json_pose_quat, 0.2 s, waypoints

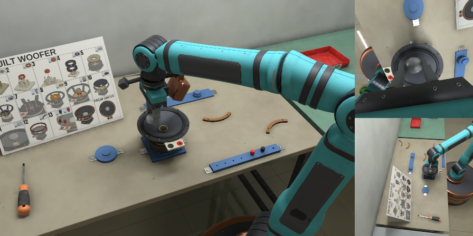R 397 301 148, -1 1 -100, 99 15 -1, 42. Camera -450 467 901, 72 -21 -66, -25 -97 3
{"arm": {"position": [0.397, 0.301, 0.148], "rotation": [0.006, -0.652, -0.758, 0.000], "gripper": 0.042}}

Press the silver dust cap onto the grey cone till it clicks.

{"arm": {"position": [0.405, 0.267, 0.116], "rotation": [0.001, -0.653, -0.757, 0.002], "gripper": 0.032}}
